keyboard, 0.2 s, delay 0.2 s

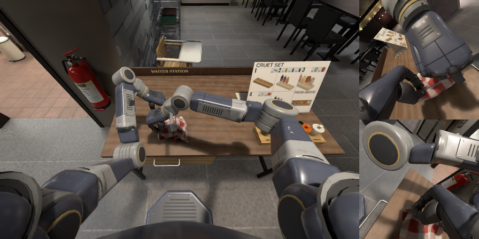R -104 527 312, 0 100 0, -100 0 7, 0, tips 15 34 125, 25 47 125, 7 49 126, -10 43 55, -22 42 51. L -105 526 419, 0 100 -1, -100 0 -7, 0, tips 19 -38 124, 22 -53 126, 8 -51 125, -10 -43 56, -22 -42 51. Base. Head 0 54. Camera 1452, 0 81 58, 100 0 0

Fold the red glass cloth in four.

R> a13 f15 L> a13 f14
